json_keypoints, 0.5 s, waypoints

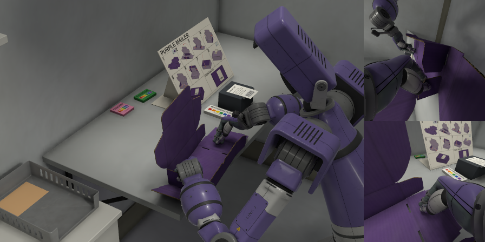R 507 -168 46, 35 41 -84, 74 -67 -2, 0, tips 14 41 125, 22 50 125, 4 52 125, -12 51 121. L 497 106 59, 70 -11 -70, 16 99 1, 0, tips 19 -40 124, 21 -52 126, 5 -50 123, -11 -42 116. Base. Camera -322 1396 1273, 45 -71 -54, -85 -53 0
{"right": {"points": [466.0, -217.5, 146.8, 500.0, -161.1, 46.0, 514.9, -174.5, 45.5], "thumb": [13.6, 41.0, 124.6], "index": [21.6, 49.7, 125.3], "middle": [4.0, 51.8, 125.0], "ring": [-12.3, 50.7, 121.4]}, "left": {"points": [412.8, 119.1, 142.9, 498.9, 115.9, 58.8, 495.7, 96.2, 58.7], "thumb": [18.8, -39.7, 124.4], "index": [21.1, -52.0, 125.7], "middle": [5.0, -50.0, 123.1], "ring": [-11.3, -42.2, 116.0]}, "base": [0.0, 0.0, 0.000]}

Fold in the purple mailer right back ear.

{"right": {"points": [435.2, -185.1, 139.4, 491.9, -145.0, 41.0, 501.2, -162.7, 41.2], "thumb": [14.6, 44.4, 123.6], "index": [21.7, 50.5, 125.2], "middle": [4.1, 51.3, 125.1], "ring": [-12.4, 50.7, 121.5]}, "left": {"points": [417.7, 120.6, 131.2, 499.3, 117.8, 42.7, 496.2, 98.1, 42.8], "thumb": [19.4, -73.9, 106.1], "index": [19.4, -30.7, 114.5], "middle": [5.0, -44.8, 120.4], "ring": [-12.6, -48.8, 121.8]}, "base": [0.0, 0.3, 0.000]}
